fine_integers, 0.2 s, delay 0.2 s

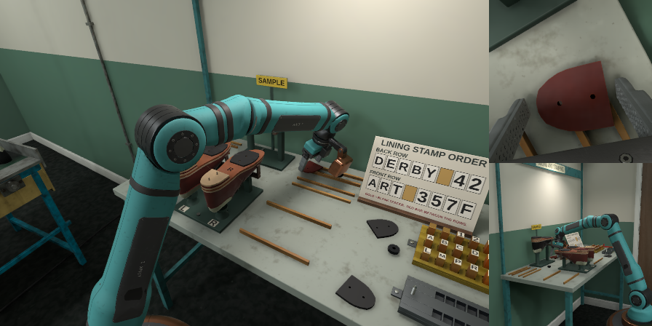R 802 -365 33, 18 29 -94, 86 -52 0, 87. Camera -123 -499 611, 78 34 -52, 36 -93 -7
80172,-36540,3340,-25551,-14454,-4571,8655

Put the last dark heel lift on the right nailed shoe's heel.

80263,-36423,2811,-25551,-14454,-4563,6055
